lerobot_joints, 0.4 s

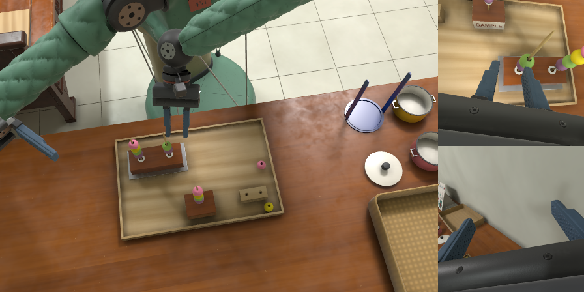R joints 4 73 51 118 -84 60 -5, 560 -607 489, 93 37 -7, 38 -92 14, 110. L joints 128 -4 -104 127 -117 60 110, 448 -314 123, 54 -42 -73, -60 -80 1, 33. Torso joints 469. Camera 885 -469 1048, -34 22 -91, 56 83 -1
{"right_j1.pos": 3.5, "right_j2.pos": 73.3, "right_j3.pos": 51.4, "right_j4.pos": 118.4, "right_j5.pos": -83.9, "right_j6.pos": 59.9, "right_j7.pos": -5.0, "right_grip.pos": 100, "left_j1.pos": 127.8, "left_j2.pos": -3.8, "left_j3.pos": -104.1, "left_j4.pos": 126.7, "left_j5.pos": -116.6, "left_j6.pos": 60.2, "left_j7.pos": 109.5, "left_grip.pos": 30, "t1.pos": 469.1}

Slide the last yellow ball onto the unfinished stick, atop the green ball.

{"right_j1.pos": 3.5, "right_j2.pos": 73.2, "right_j3.pos": 51.4, "right_j4.pos": 118.3, "right_j5.pos": -83.9, "right_j6.pos": 59.9, "right_j7.pos": -5.1, "right_grip.pos": 100, "left_j1.pos": 125.9, "left_j2.pos": 2.4, "left_j3.pos": -109.0, "left_j4.pos": 123.8, "left_j5.pos": -112.0, "left_j6.pos": 57.2, "left_j7.pos": 102.2, "left_grip.pos": 30, "t1.pos": 468.9}
